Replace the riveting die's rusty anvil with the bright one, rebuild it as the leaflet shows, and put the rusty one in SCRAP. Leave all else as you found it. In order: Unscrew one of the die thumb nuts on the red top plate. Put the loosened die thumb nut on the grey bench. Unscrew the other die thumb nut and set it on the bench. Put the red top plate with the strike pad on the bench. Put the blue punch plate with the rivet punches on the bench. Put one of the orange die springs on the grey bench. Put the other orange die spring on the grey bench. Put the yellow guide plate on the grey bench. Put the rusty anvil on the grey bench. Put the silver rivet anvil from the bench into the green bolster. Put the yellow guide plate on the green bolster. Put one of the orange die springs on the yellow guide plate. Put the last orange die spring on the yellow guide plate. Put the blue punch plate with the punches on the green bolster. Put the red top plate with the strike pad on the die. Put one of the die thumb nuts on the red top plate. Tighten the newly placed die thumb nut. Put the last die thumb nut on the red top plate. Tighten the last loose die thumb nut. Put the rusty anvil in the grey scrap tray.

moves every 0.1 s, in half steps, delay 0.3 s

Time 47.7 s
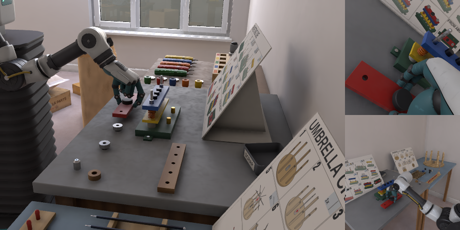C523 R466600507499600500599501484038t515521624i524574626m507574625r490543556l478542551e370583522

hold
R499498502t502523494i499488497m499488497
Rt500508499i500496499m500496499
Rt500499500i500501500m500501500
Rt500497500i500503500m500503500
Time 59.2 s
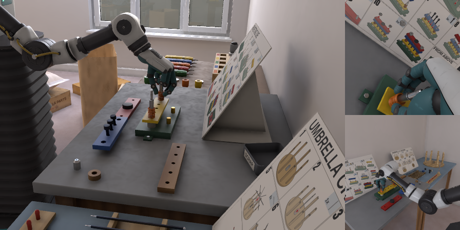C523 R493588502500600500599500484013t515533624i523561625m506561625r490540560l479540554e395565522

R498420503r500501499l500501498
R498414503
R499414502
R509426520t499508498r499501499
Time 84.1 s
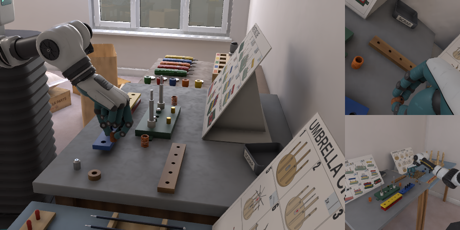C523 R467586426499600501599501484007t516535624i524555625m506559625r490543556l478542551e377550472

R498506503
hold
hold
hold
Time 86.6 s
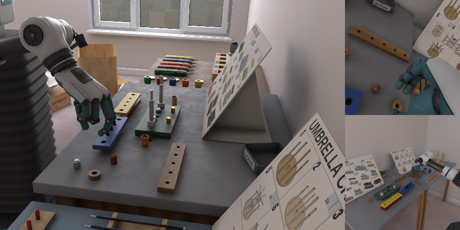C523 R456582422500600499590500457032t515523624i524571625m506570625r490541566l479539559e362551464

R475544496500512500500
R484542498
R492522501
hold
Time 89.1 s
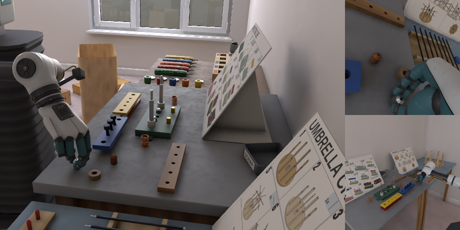C523 R447601419500600500577500437010t515534625i524559626m506559626r490540566l478539560e353557465

Ri499493497m500493497r500500497
Ri499493498r500500497l501501498
Rr500500497l500500498
R498490503
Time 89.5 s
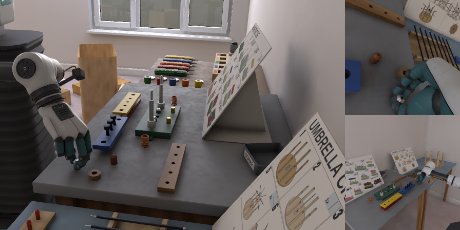C523 R447601419500600500577500437008t515536624i524559625m506560625r490540563l479539557e353557465

R499458502r500501497l500500498
R499420502
R504394508
R508386519t502512496r500501499l500501499
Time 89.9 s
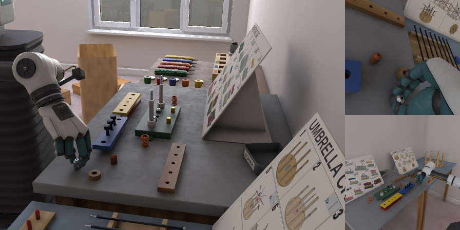C523 R447601419500600500577500437008t515536624i524558625m507559625r490540560l479540554e352557465

R520394536
R532404553500498500500
R544422573500488500500r499501499l500501499
R551440584500476500500
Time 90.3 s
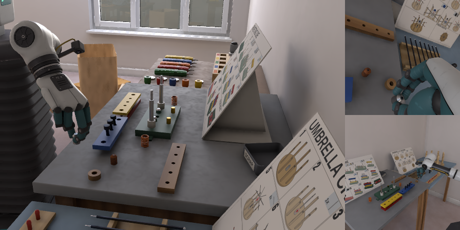C523 R448582420500600500577500437008t515536624i524558625m507559625r490541557l479540552e352549459

R557458592502470501500
R559472593502472501500
R559484596500476500500
R558490597500476500500
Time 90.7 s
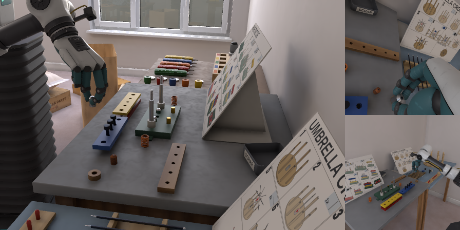C523 R457566434500600500582500443008t516536624i524558625m507559625r490542556l478542551e365551465

R558494600500476500500
R559496599498474499500
R558500597498472499500
R558502597501470498500
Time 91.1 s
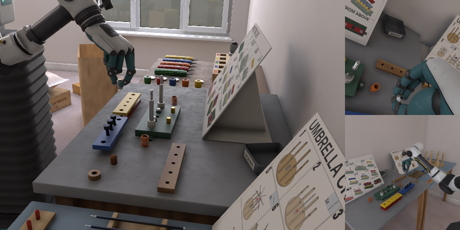C523 R469563454499600500592501460008t516536624i524558625m507559625r490542556l478542551e382557481

R556510593501478498500
R552524585
R532554556
R509582520500500500500
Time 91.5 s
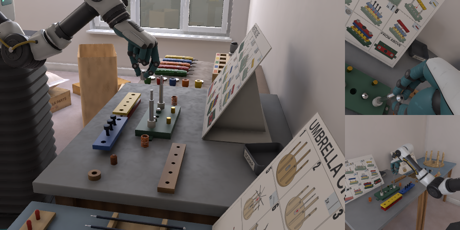C523 R482563474500600500598500479008t516536624i524558625m507559625r490542556l478542551e394557498

R497598500
R496598499
R496582502
R496564502
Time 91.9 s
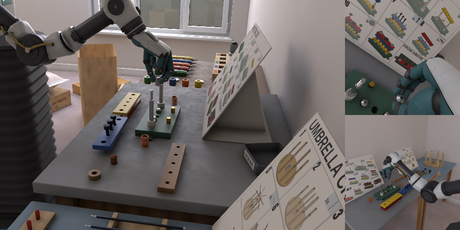C523 R490575486500600500599500484008t516536624i524558625m507559625r490542556l478542551e397560508

R499534502
hold
hold
hold
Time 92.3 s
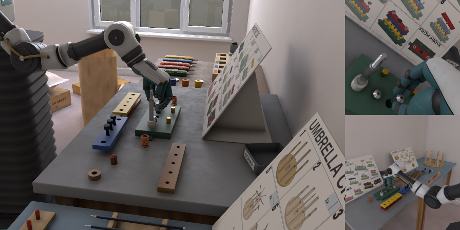C523 R490593485499600500599501484008t516536624i524558625m507559625r490542556l478542551e392565509

hold
R496500502
R496504502
R497506500
R499508502
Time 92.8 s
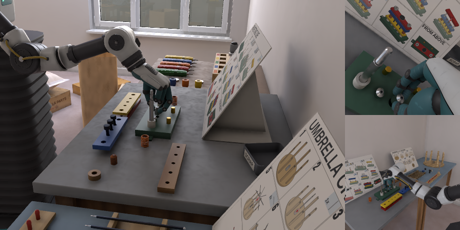C523 R490595485500600500599500484008t516536624i524558625m507559625r490542556l478542551e392566509

R498510503
R498508503
hold
hold
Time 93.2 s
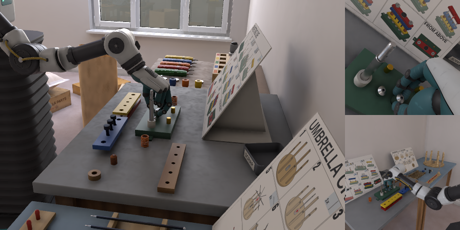C523 R490597485500600500599500483008t516536624i524558625m507559625r490542556l478542551e391566509

hold
Rt501506499i499497499m500497499
Rt500499500i500499500m500499500
Rt500498500i500502500m500502500
Rt500497500i500504500m500504500
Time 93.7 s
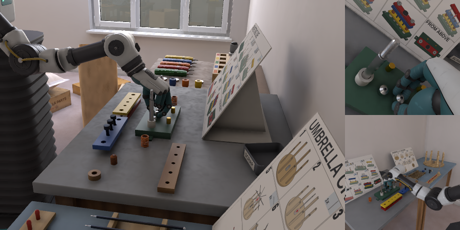C523 R490598485500600500599500483008t516536624i524558625m507559625r490542556l478542551e391567510

Rt500493500i500509500m500509500r500499502l500499501
Rt500493500r501497503l500500503
Rm500503500r500499506l500499503
Ri499501500r500500504l501498506
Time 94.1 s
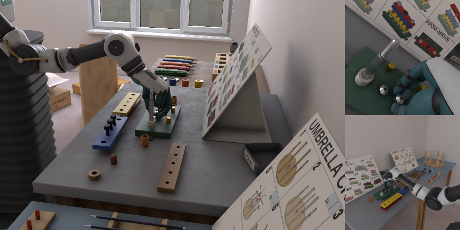C523 R490598485500600500599500483013t515533625i524560626m507561625r490542556l478542551e391567510

Rr500500503
Rr500500502l500500503
R497480500r500500502l500500502
R497452500r500500502
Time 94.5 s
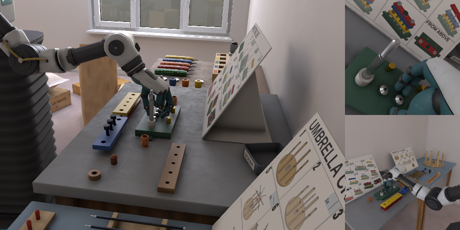C523 R490598485500600500599500484026t515526625i524568626m507568625r490540561l478541554e391567510

R499422502r500500502
R499404502r500500502
R499394502
R499394502l501500500
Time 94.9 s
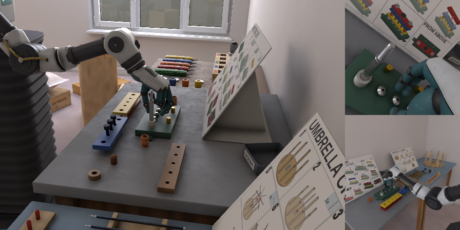C523 R490594485500600500599500484026t515526625i523567626m507567625r490540564l478539559e391566509

R482404516t500489500i500511500m500512500
R453430542t500487500i500513500m500513500
R429462563
R419486573
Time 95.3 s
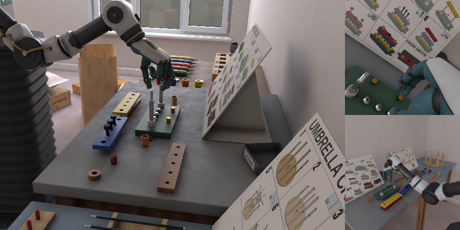C523 R490574485500600500599500483026t515526625i523567626m507567625r490540566l478539559e397560508

R421514573
R429546566
R444574550
R466592529
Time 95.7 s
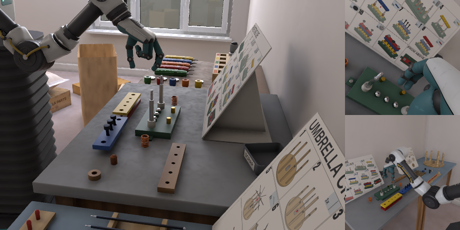C523 R480565494501600500599499483051t515514625i523580626m507580625r490540566l479539559e393566512

R483586515
R492560507
R498530503
hold
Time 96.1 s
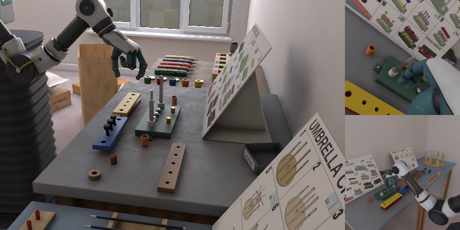C523 R466578506500600500599500483052t515513625i523580626m507580625r490540566l479539559e380578521

hold
R498496503
hold
R499506502498498499500
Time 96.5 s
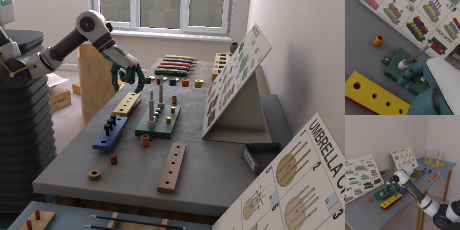C523 R466587507500600500599500483052t515513625i523580626m507580625r490540566l479539559e376580522

R499524502
R497542500
R499552502
R499544502
R499522502
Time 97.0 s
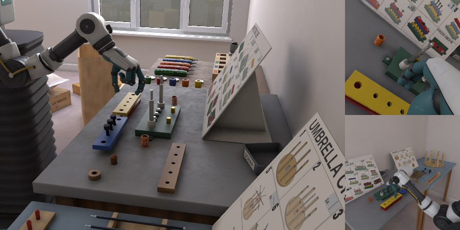C523 R466588507500600500599500484052t515513625i523580626m507580625r490540566l479539559e374581522

hold
hold
Rt500513500i500488500m500488500
hold
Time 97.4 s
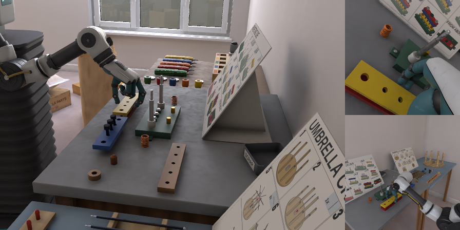C523 R466598507500600500599500484052t515513625i523580626m507580625r490540566l479539559e371583522

Rt500503500i500499500m500499500
Rt501512497i499496498m499496497r500500499l500500499
Rt502525493i499490497m499490496r500500497l500500497
Rt503531490i499485496m499485495
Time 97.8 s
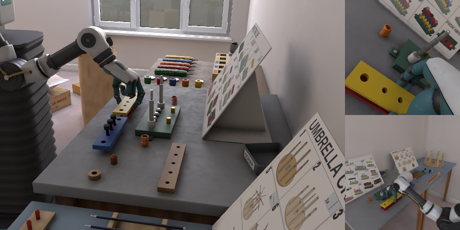C523 R466598507500600500599500484041t515518625i524574626m507574626r490540566l479539559e371583522

Rr500500497l501500497
Rt502530490i498483496m499484495r500500497
Rl501501498
Rr500500497l500500498
hold
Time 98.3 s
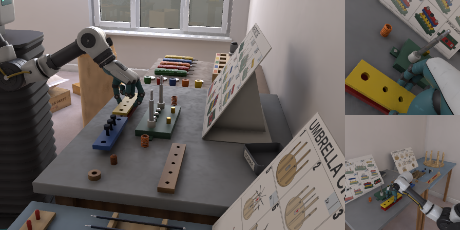C523 R466599507500600500599500484038t516521624i524574625m506574625r490540563l479539556e370583522

Rr500501497l500500498
hold
R499494502
Rr500501498l500501499
hold
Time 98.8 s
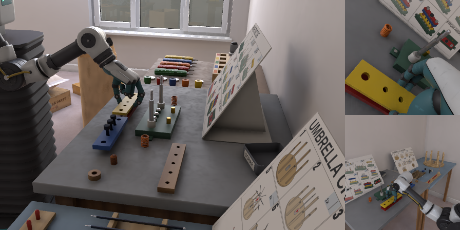C523 R466599507500600500599500484038t515521624i523574625m506574625r490540559l479540553e370583522

hold
R497474500r499502499l500501499
R499452502
R502422501
R504402498
R510390490
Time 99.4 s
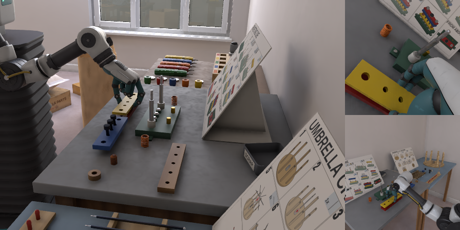C523 R466598507500600500599500484038t515521624i523574625m506574625r490542556l478541551e371583522

R518396484
R532408472
R548426459
R561450446t501530490m500485495
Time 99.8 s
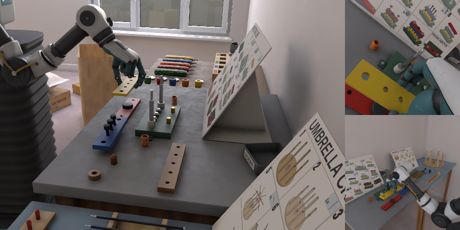C523 R467583506500600500599500484038t515521624i523574625m506574625r490543556l478542551e380578520

R567474438
R571492437
R566500443
R540514466
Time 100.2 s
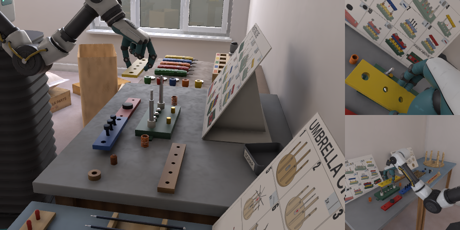C523 R477566497500600500599500484038t515521624i523574625m506574625r490543556l478542551e392566513

R512524489
R499518502
R498504503
hold
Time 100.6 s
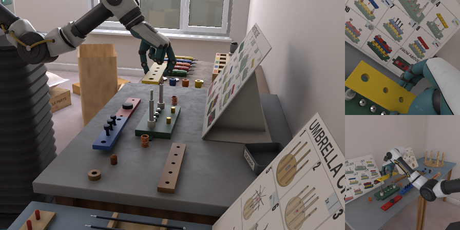C523 R489566486499600500599501484038t514521624i523574625m506574625r490543556l478542551e399557508

hold
hold
R499498504497504500500
R501504506
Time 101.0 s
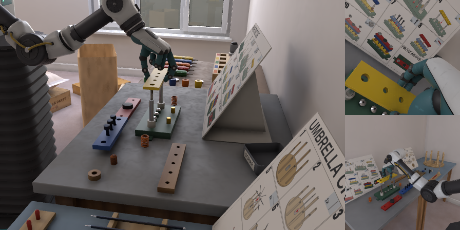C523 R490570485500600500599500484038t514521624i523574625m506574625r490543556l478542551e398558508

R502514504497504500500
R500520500t504531490
R499528502
R498528503
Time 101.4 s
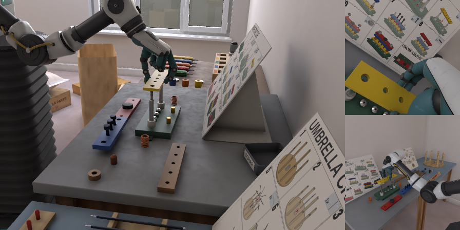C523 R490572485500600499598500482038t514521624i523574625m506574625r490543556l478542551e398559509

R498518503
R499506502
R498498503
R495496503
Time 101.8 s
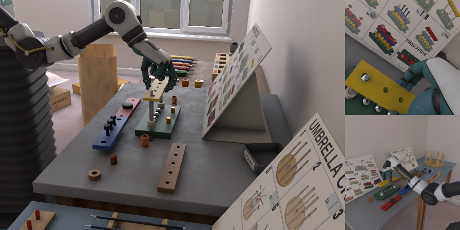C523 R491578485499600498598500482038t514521624i523574625m506574625r490543556l478542551e396561510

R496498502
R499500502
R499500502
hold
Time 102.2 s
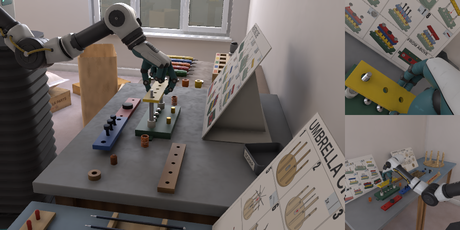C523 R490579485500600498598500482038t514521624i523574625m506574625r490543556l478542551e396562510

hold
R499490502
R498484503
R499484502
R498484503
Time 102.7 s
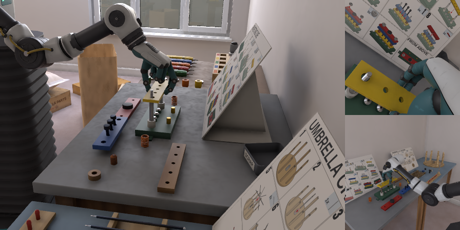C523 R490580485500600498598500482038t514521624i523574625m506574625r490543556l478542551e396561510

hold
hold
R499494502501500498500
R497496500503498500500
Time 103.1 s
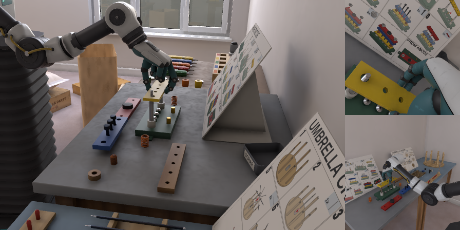C523 R491579485499600498598500482038t514521624i523574625m506574625r490543556l478542551e396561510

R497500500
R496500502
R499498502
R500496503
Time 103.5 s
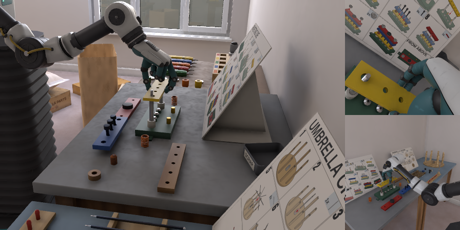C523 R490579485500600499598500482038t514521624i523574625m506574625r490543556l478542551e396561509

R499498502
R496500502
hold
hold
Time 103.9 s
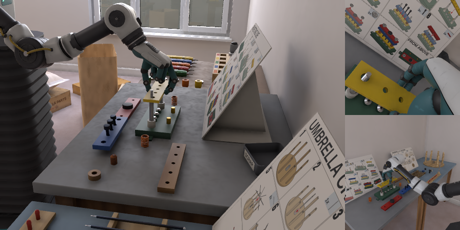C523 R491579485500600499598500482038t514521624i523574625m506574625r490543556l478542551e396561509

R496492502
R496484502
R499482502
hold
hold
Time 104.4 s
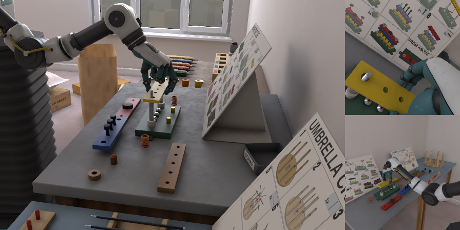C523 R491580485500600499598500482038t514521624i523574625m506574625r490543556l478542551e396561509

hold
R498494503
R498496503497500500500
R499500502
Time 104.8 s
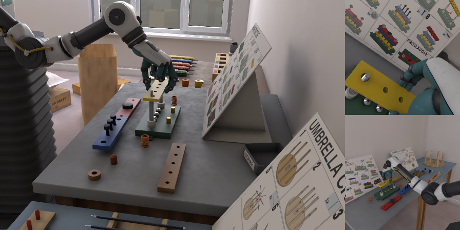C523 R490578485499600500598501482038t514521624i523574625m506574625r490543556l478542551e396561509

R500500503t505531490
R498498503
R495496503
R496498502
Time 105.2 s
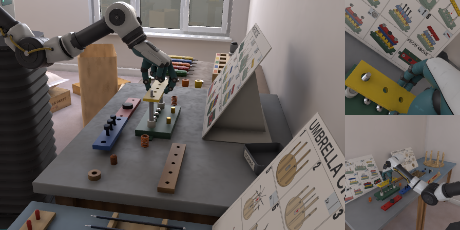C523 R490579485499600498598501482038t514521624i523574625m506574625r490543556l478542551e396561510

R499500502
R499500502
hold
hold
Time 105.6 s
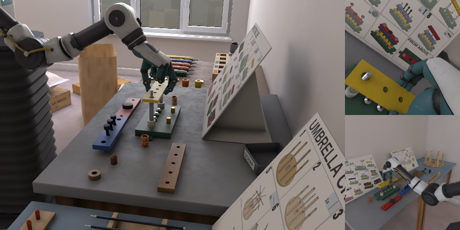C523 R490580485499600498598500483038t516521624i523574625m506574625r490543556l478542551e396561510

R499492502
R499484502
R499482502
Rt502531490
R498488503
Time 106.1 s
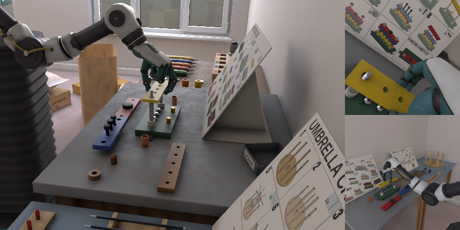C523 R490580485499600498598501483038t516521624i523574625m506574625r490543556l478542551e396561510

hold
R498492503501500498500
R497494500504500498500
R498496499507498498500
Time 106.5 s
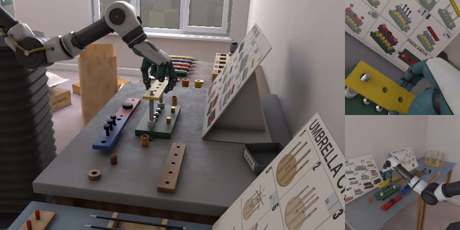C523 R490578485499600498598501483038t515521624i523574625m506574625r490543556l478542551e396561509

R497498500
R496500502
R498500503
R500498503
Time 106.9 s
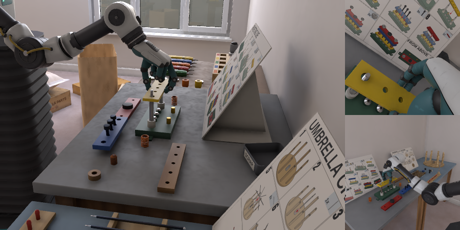C523 R491579485500600501599500483038t515521624i523574625m506574625r490543556l478542551e396561508

R499498502
R499500502
hold
R496500502
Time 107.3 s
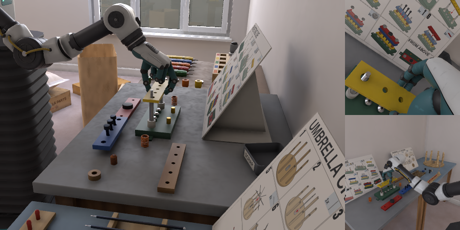C523 R491579485500600502599500483038t515521624i523574625m506574625r490543556l478542551e395561508

hold
hold
R496492502
R496484502
R499484502
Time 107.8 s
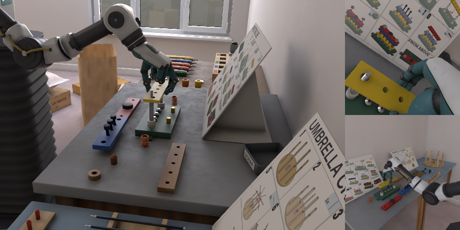C523 R491580485500600502599500484038t515521624i523574625m506574625r490543556l478542551e395561508

hold
hold
R498490503
hold
